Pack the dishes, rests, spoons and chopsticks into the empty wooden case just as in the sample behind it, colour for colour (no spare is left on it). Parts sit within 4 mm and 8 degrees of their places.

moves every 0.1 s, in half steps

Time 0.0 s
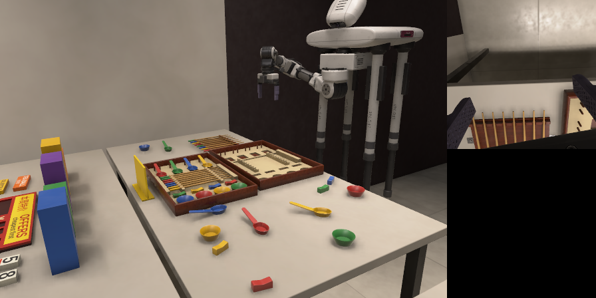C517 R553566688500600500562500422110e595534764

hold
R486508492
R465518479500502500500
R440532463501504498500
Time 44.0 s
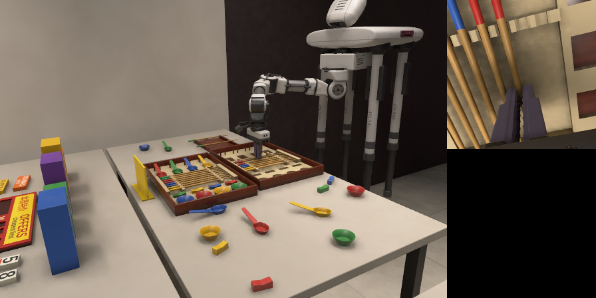C517 R531615586500600500454500589006e551546674

R500504500
hold
hold
hold
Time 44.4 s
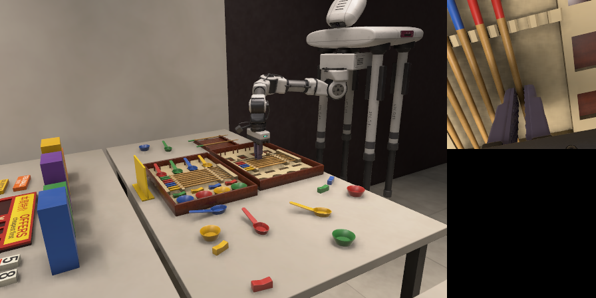C517 R531615586500600500454500589009e551546674

hold
hold
R500476500
R498454506
R481442536
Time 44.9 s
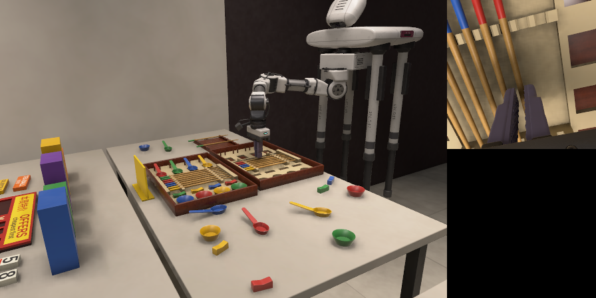C517 R531611587500600500454500589009e552544674

R462450567
R446468592
R442486602500500500518
R440496607
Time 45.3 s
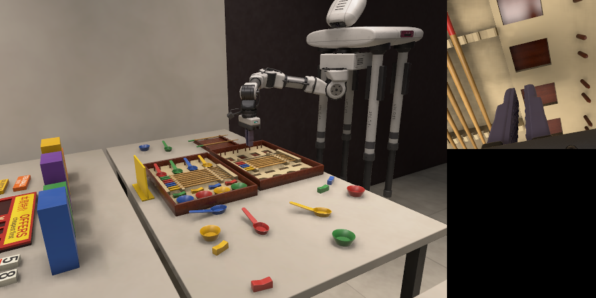C517 R521604604500600500454500589009e551540689

R440496607
R438496606
R440498607e510508571
R440498607
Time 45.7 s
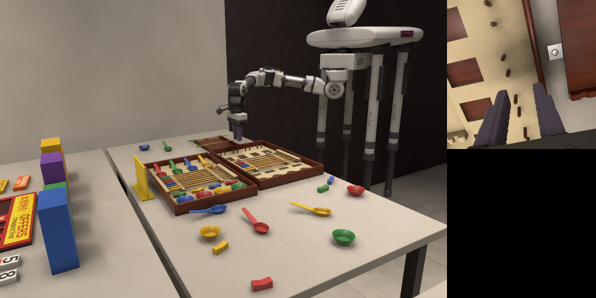C517 R509603626500600500454500589027e553540705

R440498607
R438498606
R440498605
R447498595500500500500
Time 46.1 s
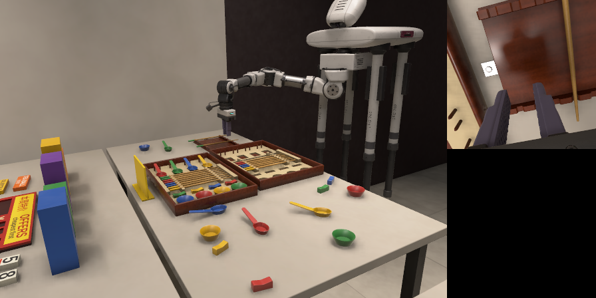C517 R496602649500600500454500589027e556541717

R454498581
R465500561
R475500542
R487500521
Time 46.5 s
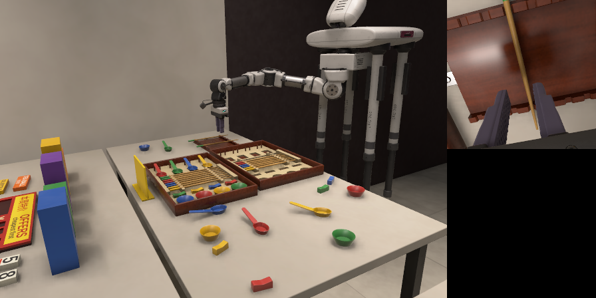C517 R488602662500600500454500589027e557542721

hold
hold
hold
R486504488500500500493
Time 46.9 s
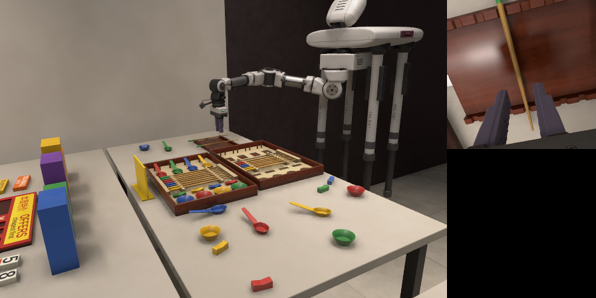C517 R487602663500600500454500589027e557542721

R475510477
R480526481
R490542492
R498558499
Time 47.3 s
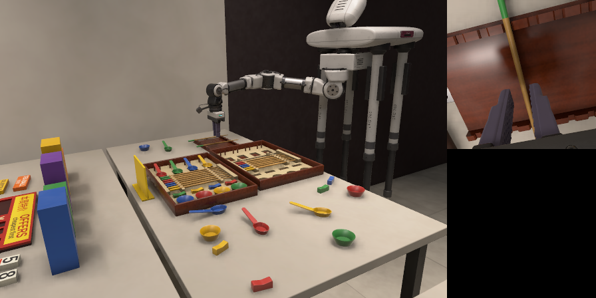C517 R484609660500600500454500589020e555545716

R500564500
R500552500
R500530500500500500480
R500512500
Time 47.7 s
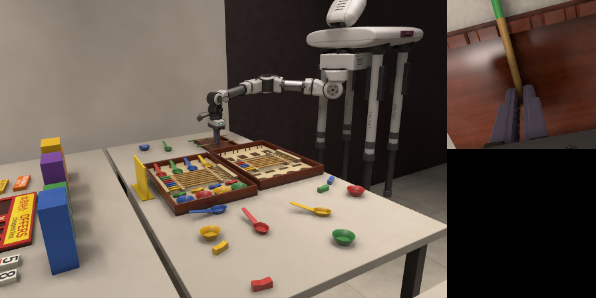C517 R484617660500600500454500589006e554550716

hold
R500502500
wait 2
R500486500
R501466496
R516442476
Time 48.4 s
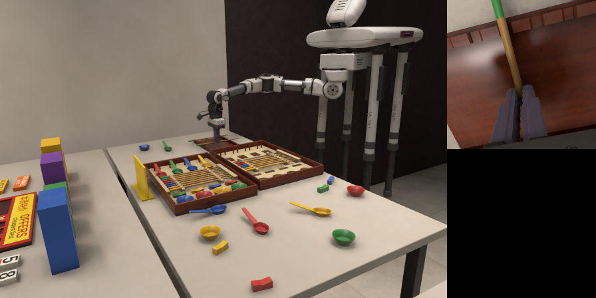C517 R484615660500600500454500589006e554549716

R533434451
R550450423
R562476406
R568494396
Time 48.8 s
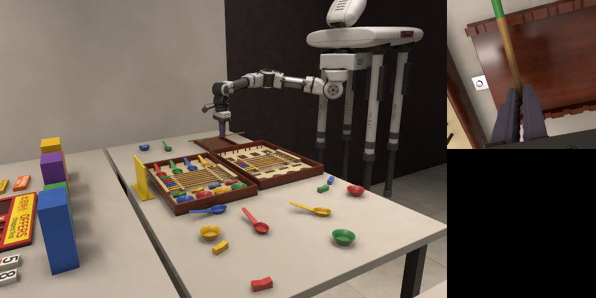C517 R493605646500600500454500589006e554543713

R569498394
R569500394
R568500396
R568500396
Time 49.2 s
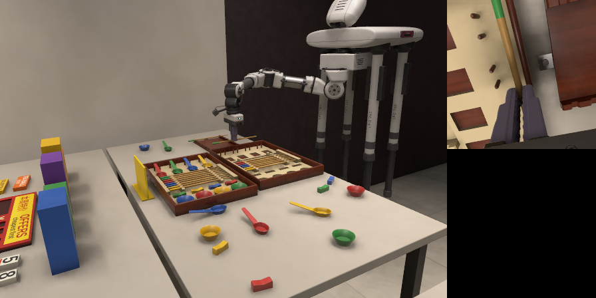C517 R508604624500600500454500589006e552541702

R568500396
R568502396
R565504399
R557510411
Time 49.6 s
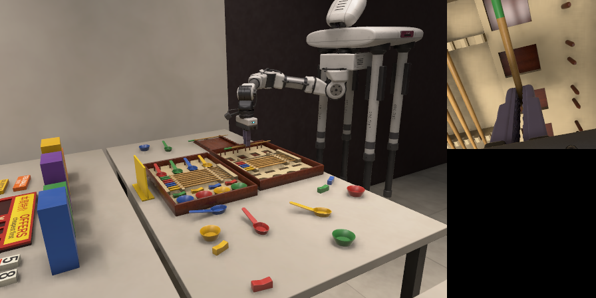C517 R522605602500600500454500589006e551541687

R547514426
R530520452
R517520474
R506514491
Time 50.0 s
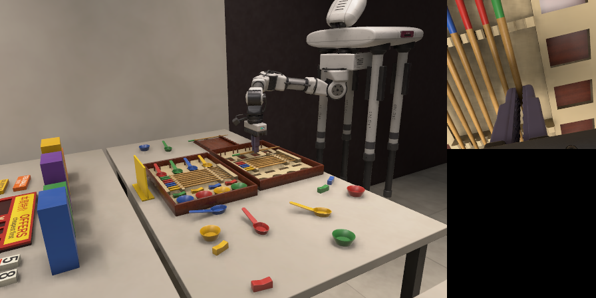C517 R529608591500600500454500589006e551543678

hold
hold
hold
R501510503
R501522503
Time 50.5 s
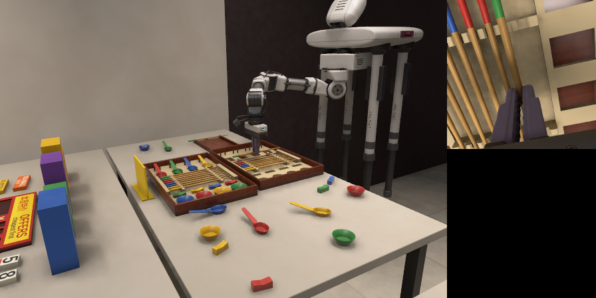C517 R529610590500600500454500589006e551543678

R502528501
R500524500
R500518500
R500510500499500502510
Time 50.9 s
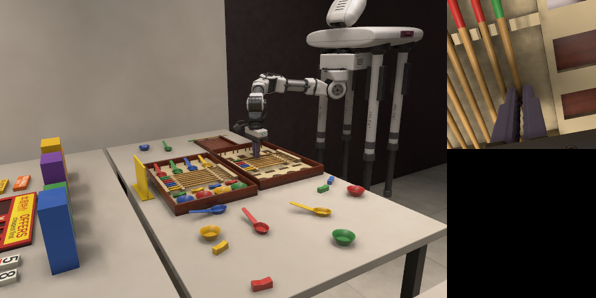C517 R529615591500600500454500589006e551546678

R500506500499500502504
hold
R500502500
hold
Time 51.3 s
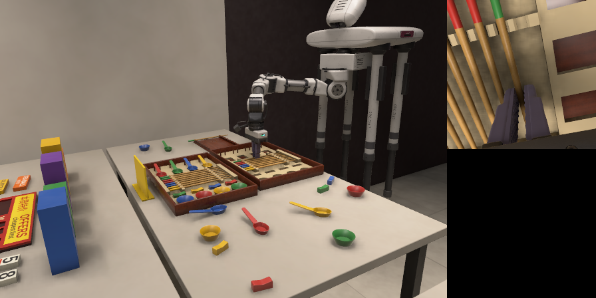C517 R529616591499600500454500589009e551546678

hold
hold
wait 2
R500472500
R495446507e501480507
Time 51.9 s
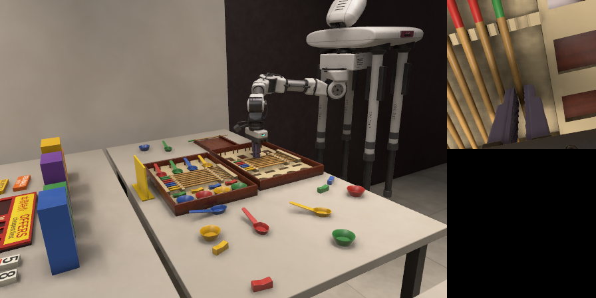C517 R529614591500600500454500589009e551545678

R476438542
R454454581501500498500
R439472609
R437488615501500498518
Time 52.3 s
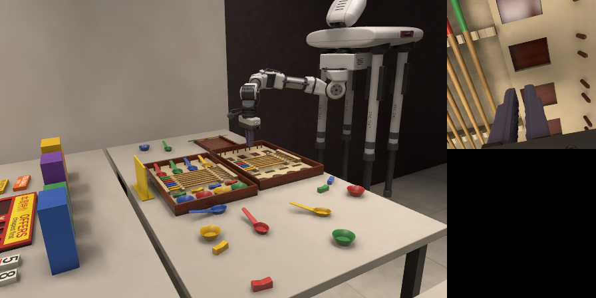C517 R521604605500600500454500589009e551541690

R435498618
R433498618
R433498618
R435498618
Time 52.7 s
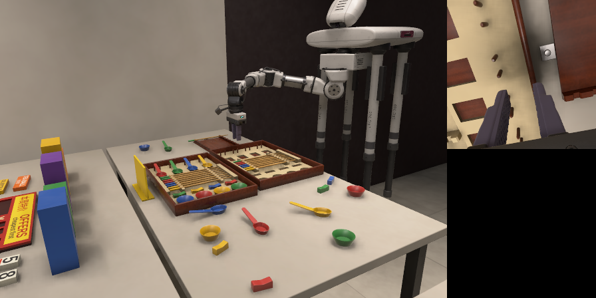C517 R508603629500600500454500589027e553540707

R435498618
R433498618
R433498618
R433500618
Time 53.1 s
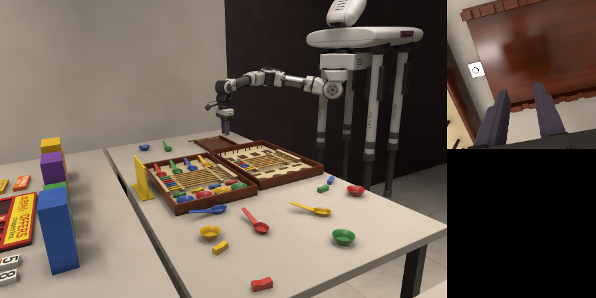C517 R494603654500600500454500589027e556541719

R435500618
R436498616
R440498607
R447498595
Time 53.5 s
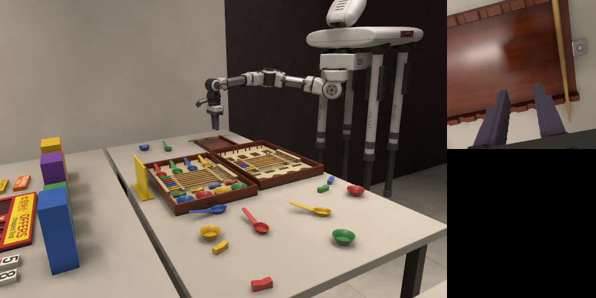C517 R480602678500600500454500589027e558543724

R457498573
R471498551
R486500524
hold
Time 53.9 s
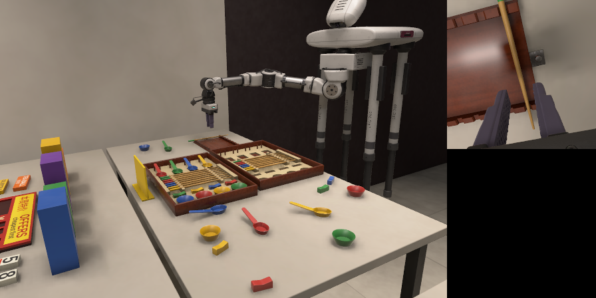C517 R474602690500600500454500589027e558544724

R500500500
hold
R496500499500500500493
R486504488
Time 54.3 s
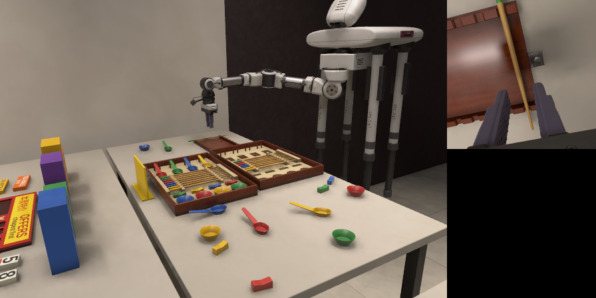C517 R473602690500600500454500589027e558544724

R474510479
R478526480
R489544491
R498560499
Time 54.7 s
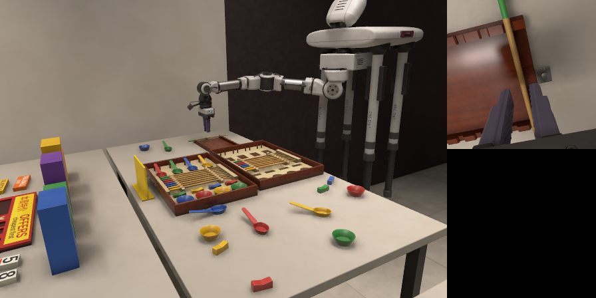C517 R470609687500600500454500589020e555548717

R500564500
R500550500
R500530500499500502480
R500512500
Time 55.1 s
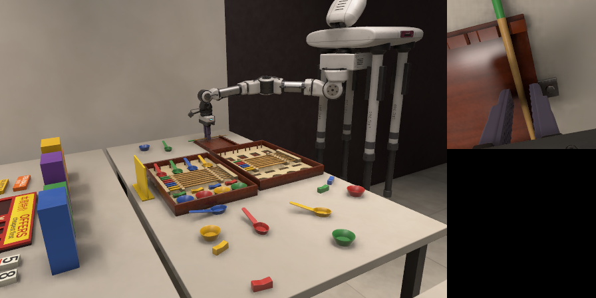C517 R470618687500600500454500589020e555553718

hold
hold
R500498500
hold
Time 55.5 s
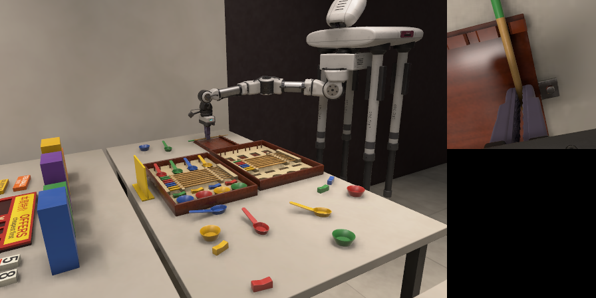C517 R470618687500600500454500589006e555553718

hold
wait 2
R500484500
R501464496
R514444476
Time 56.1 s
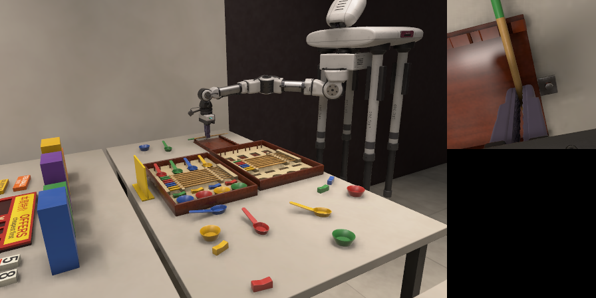C517 R470614687499600500454500589006e555551718

R530436452
R548450424
R560474405
R566494395
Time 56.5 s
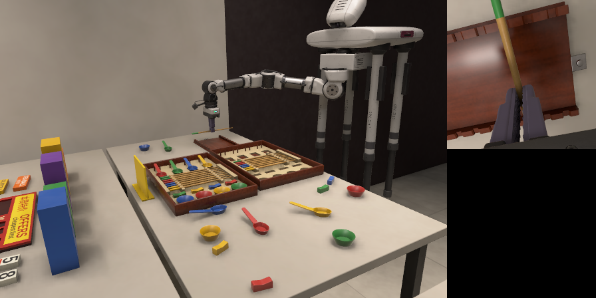C517 R479605672499600500454499589006e556544720

R567498393
R567500393
R565500392
R565500392e486500460
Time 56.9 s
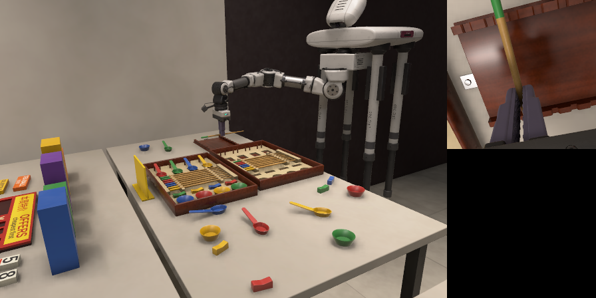C517 R493605650499600500454500589006e555542715

R566500395
R566500395
R564500394
R565500392
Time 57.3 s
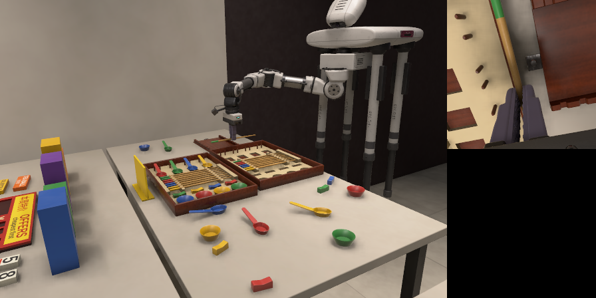C517 R506604628500600500454500589006e552542705

R566500395
R566502395
R563504398
R556510410
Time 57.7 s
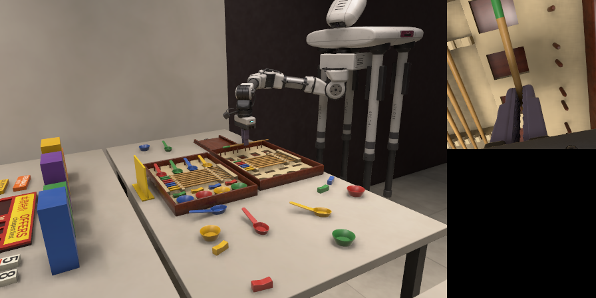C517 R520605606500600500454500589006e551541690

R544514427
R529520454
R515520474
R506514491
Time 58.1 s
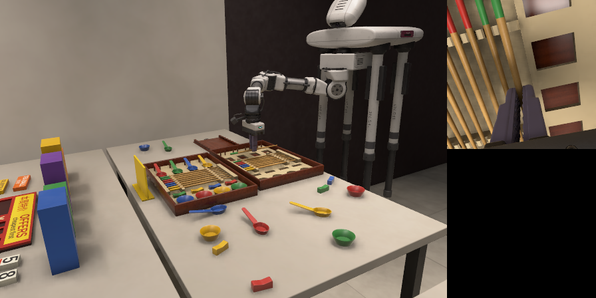C517 R527609595500600500454500589006e551543682

hold
hold
hold
R500512500
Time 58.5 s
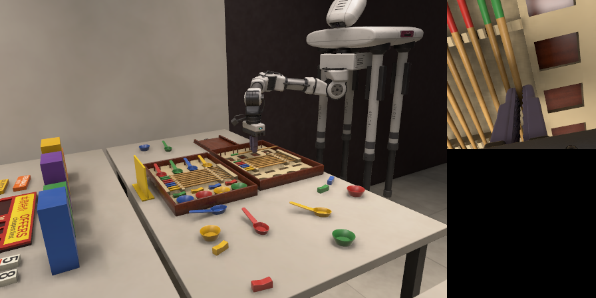C517 R527609594500600500454500589006e551543681

R500522500
R502528501
R502524501
R500518500
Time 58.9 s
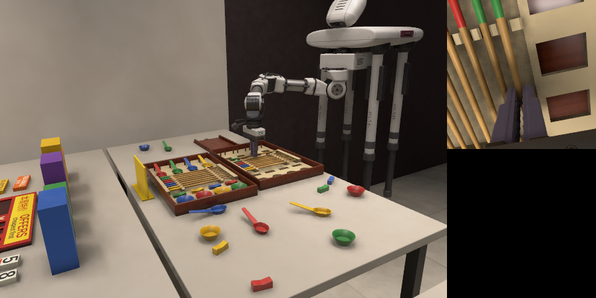C517 R527615594500600500454500589006e550546681

R500510500500500500510
R500506500500500500504
R500504500
hold
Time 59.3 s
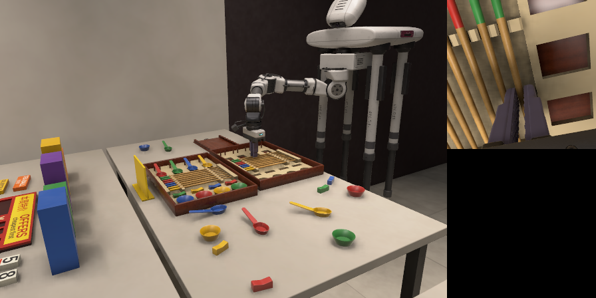C517 R527616594500600500454500589009e550547681

hold
hold
hold
hold
R500474500
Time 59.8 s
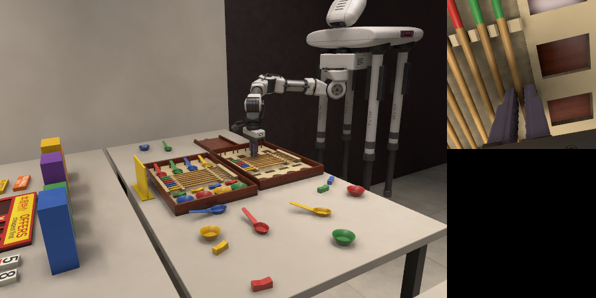C517 R527616595500600500454500589009e550547681

R504448495
R531438471500492500500
R561450440500482500500
R582470419500476500500
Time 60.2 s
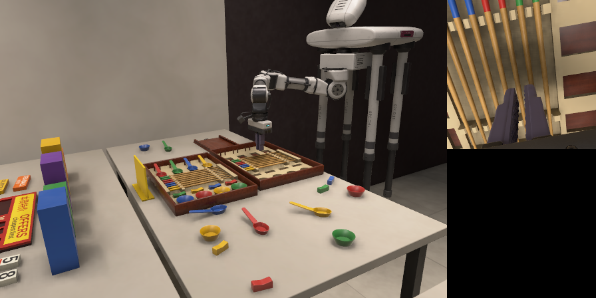C517 R535604586500600500447500585009e552541677

R592488412500476500527
R594498411500478500500
R595500409500478500500
R595502409500476500500
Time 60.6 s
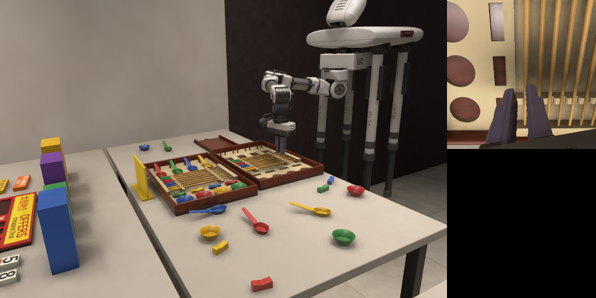C517 R555603567500600500433500574019e556541660

R594502411500476500500
R592500410500476500500
R593500408500476500500
R595500409500478500500
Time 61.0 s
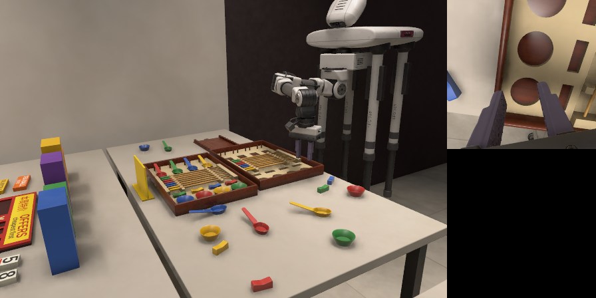C517 R575604548500600501421499562036e565542641

R592502412498478499500
R581506423498480499500
R567512434500482500500
R546516456500488500500
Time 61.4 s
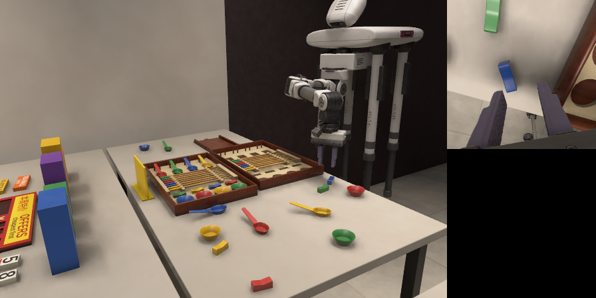C517 R591605533500600501414500550036e578545624

R527518476498492499500
R508512490
hold
hold
hold
